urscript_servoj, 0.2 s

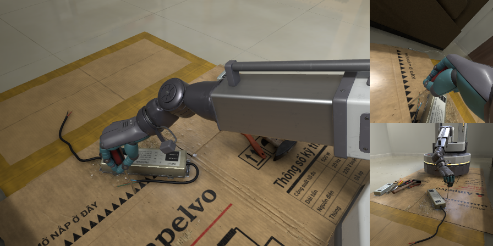R joints -11 70 166 48 -39 -64, 734 237 123, 10 19 -98, 68 70 20, 0, tips 23 40 120, 21 49 118, 4 48 118, -9 29 92, -17 31 59. Torso joints 10. Camera 325 434 655, 51 -53 -68, -72 -69 0
servoj([-0.1847, 1.2300, 0.166, 0.8380, -0.6862, -1.1206])
rq_move(255)
set_thumb([0.023, 0.040, 0.120])
set_index([0.021, 0.049, 0.118])
set_middle([0.004, 0.048, 0.118])
set_ring([-0.009, 0.029, 0.092])
set_little([-0.017, 0.031, 0.059])
set_torso([0.010])

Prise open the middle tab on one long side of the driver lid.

servoj([-0.1836, 1.2297, 0.166, 0.8360, -0.6909, -1.1198])
set_thumb([0.023, 0.062, 0.108])
set_index([0.020, 0.042, 0.115])
set_middle([0.006, 0.034, 0.108])
set_ring([-0.008, 0.029, 0.092])
